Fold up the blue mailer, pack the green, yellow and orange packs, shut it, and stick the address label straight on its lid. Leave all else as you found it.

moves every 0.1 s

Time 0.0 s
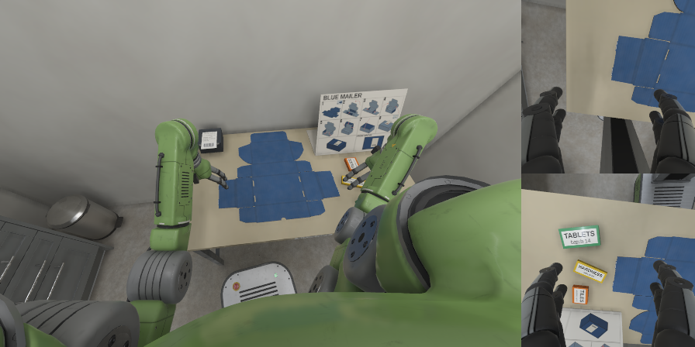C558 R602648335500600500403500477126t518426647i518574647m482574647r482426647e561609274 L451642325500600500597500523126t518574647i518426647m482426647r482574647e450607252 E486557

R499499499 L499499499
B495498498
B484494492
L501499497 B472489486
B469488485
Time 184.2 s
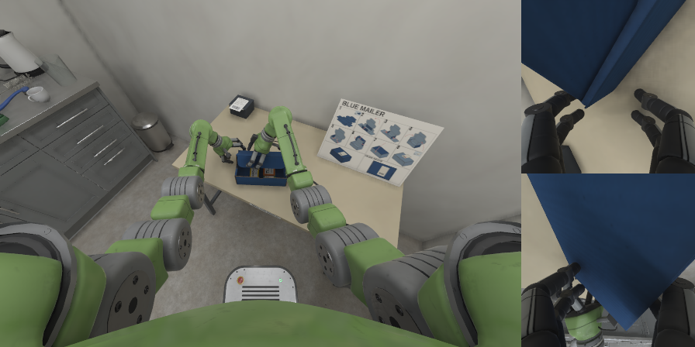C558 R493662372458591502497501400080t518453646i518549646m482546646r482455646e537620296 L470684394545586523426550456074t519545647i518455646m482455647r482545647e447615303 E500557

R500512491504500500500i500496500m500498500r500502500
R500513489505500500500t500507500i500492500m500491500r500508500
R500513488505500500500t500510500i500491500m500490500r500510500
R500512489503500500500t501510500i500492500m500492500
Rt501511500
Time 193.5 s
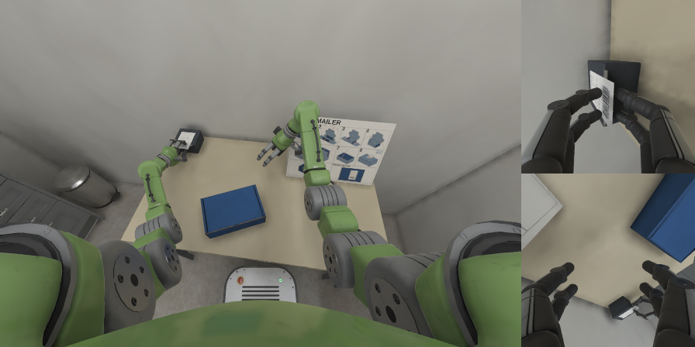C558 R512658371454589497441468426098t518443647i518558647m482557647r482443647e546618297 L400677401513543590494590458018t519517647i518483647m482483646r482517647e430631279 E500557

hold
hold
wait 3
L500498499
L500498499501500500500
hold
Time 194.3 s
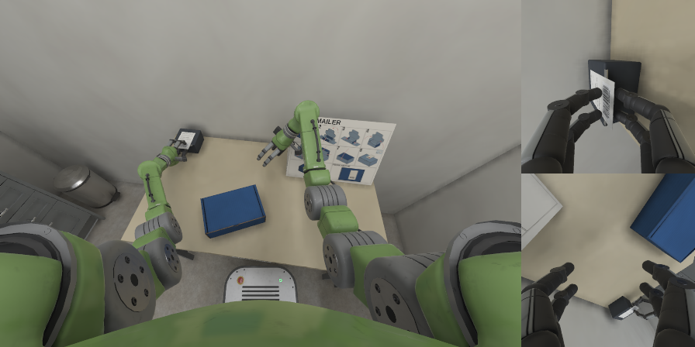C558 R512658371454589497441468426098t518443647i518558647m482557647r482443647e546618297 L400677401513542590494591458018t519517647i518483647m482483646r482517647e430631280 E500557

hold
hold
Lt500495500i500505500m500505500r500495500
hold
Lt500495500i500505500r500495500
Lt500495500i500505500m500505500r500495500
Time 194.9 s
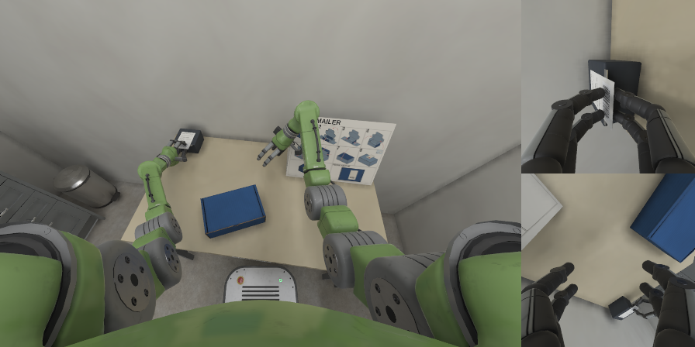C558 R512658371454589497441468426098t518443647i518558647m482557647r482443647e546618297 L400677401513542590494591458009t519512647i518488647m482487646r482513647e430631280 E500557

Lt500495500i500505500m500505500r500495500
Lt500495500i500505500m500505500r500495500
Lt500495500i500506500m500505500r500495500
Lt500496499i500506498m500505498r500495498
Lt500489494i500518490m500517491r500483491
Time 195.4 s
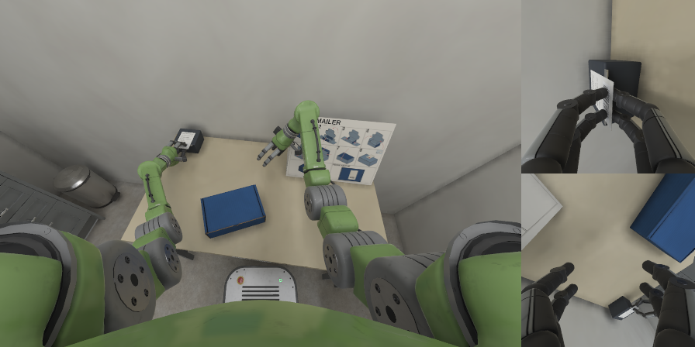C558 R512658371454589497441468426098t518443647i518558647m482557647r482443647e546618297 L400677401513542590494591459000t519506647i518492647m482492647r482507647e430631280 E500557

L501499499t500481489i500528482m500527483r500473483
L501498497t500480487i500531479m500530480r500470480
L500496493t500481488i500530480m500529481r500471481
L500493487i500530481m500528482r500472482
L499488481t500482489r500474483
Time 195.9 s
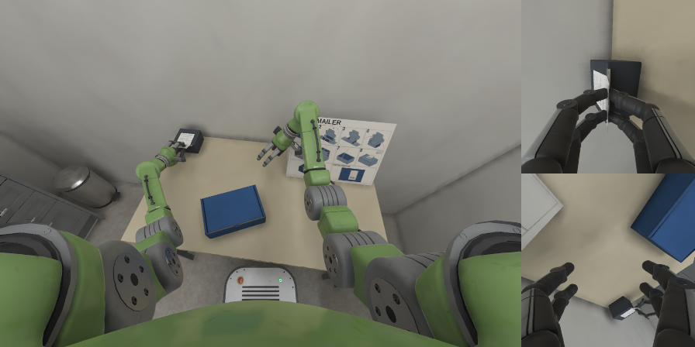C559 R512658371454589497441467426098t518443647i518558647m482557647r482443647e546618297 L400675399513542590494591458000t519504645i518494646m482494645r482504645e430632277 E500557

L499481482499499500500r500474484
L499472484497500500500
L501460485494500501500
L506445486491500501500
L521443485492500501500
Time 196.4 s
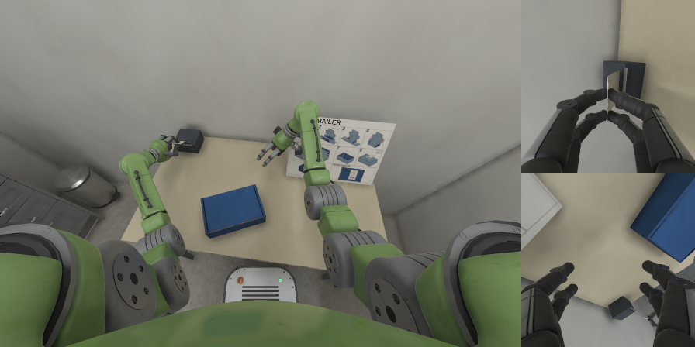C558 R512658371454589497441468426098t518443647i518558647m482557647r482443647e547618297 L400658391512549586493587451000t519504645i518494646m482494645r482504645e433632271 E500557

L543456482497500501500
L561475479
L569488479502501500500
L571496481
L571501482
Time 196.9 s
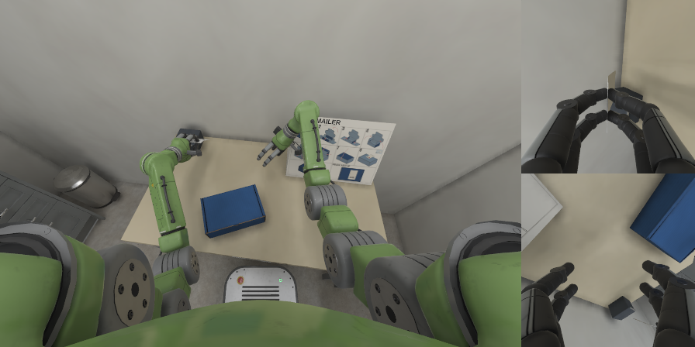C558 R512658372454589497441468426098t518443647i518558647m482557647r482443647e546618298 L432646381511551585493586450000t519504645i518494646m482494645r482504645e446635258 E500557

L570504482
L570505481i500530480r500475485
L569505481
L569505481499501500500
L569505481e502503490
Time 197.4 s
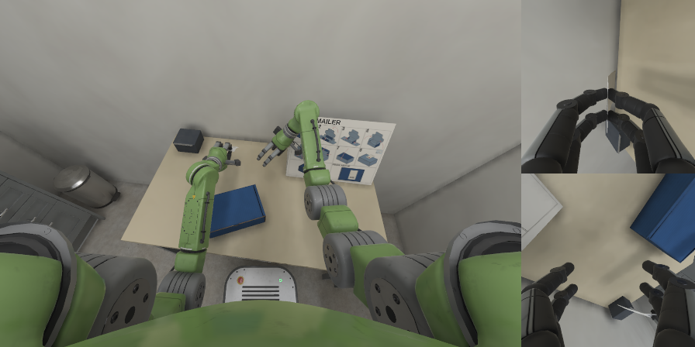C558 R512658372454589497441468426098t518443647i518558647m482557647r482443647e546618298 L468649371511552585492586449000t519504645i518494646m482494645r482504645e452636244 E500557

L569506481498501499500e501503498
L554504485e502502502
L527501492
hold
L499500499
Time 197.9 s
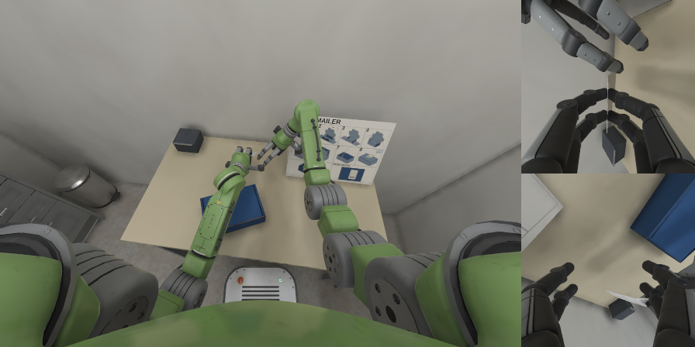C558 R512657372454589497441467426098t518443647i518558647m482557647r482443647e546618298 L486650366512553584493585448000t519504645i518494646m482494645r482504645e452636243 E500557

L499500499500500500500
hold
hold
B497498504
B488494515
